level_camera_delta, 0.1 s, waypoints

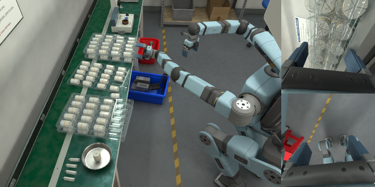R 322 985 1318, 0 100 0, 76 0 65, 94. L -42 1079 1467, -98 -16 14, -16 99 2, 93. Camera 1119, -1 73 69, 100 1 0

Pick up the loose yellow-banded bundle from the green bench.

R500500500 L500500500500500500474
